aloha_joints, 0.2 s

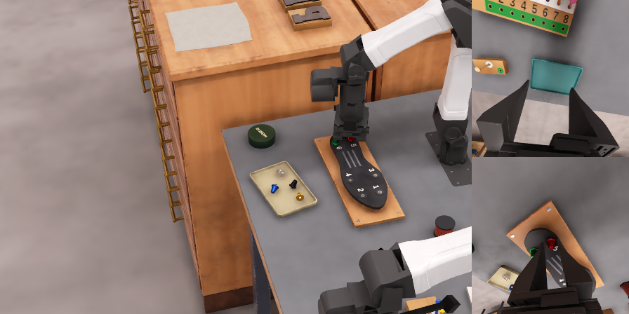R joints -9 -3 124 59 90 -79, 289 -378 831, 0 1 -100, -94 34 0, 25. L joints 0 24 78 77 88 2, 396 295 889, 1 -4 -100, -4 100 -4, 75. Camera 725 1032 2048, -8 -75 -66, -99 16 -6
[-0.008, 0.417, 1.368, 1.352, 1.531, 0.033, 1.00, -0.155, -0.060, 2.163, 1.037, 1.563, -1.381, 0.33]

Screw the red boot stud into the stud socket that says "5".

[-0.008, 0.417, 1.368, 1.352, 1.531, 0.033, 1.00, -0.153, -0.130, 2.225, 1.048, 1.564, -1.808, 0.31]
